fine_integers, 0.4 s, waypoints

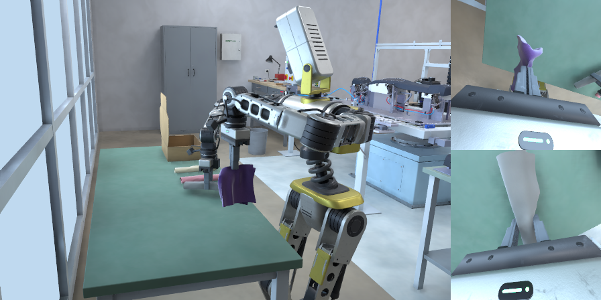R 325 -286 42, 0 1 -100, -65 -76 0, 29. L 412 90 239, 0 0 -100, -7 -100 0, 2. Base. Camera 968 1109 580, -44 -86 -25, -89 45 2
32454,-28638,4156,-29396,10940,39,2919,41182,8990,23908,31370,-1074,-15,200,0,0,0

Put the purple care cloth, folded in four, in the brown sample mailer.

32790,-27306,9713,-28192,13730,-16,2257,41176,8989,23918,31371,-1071,-11,268,-1,-2,-2
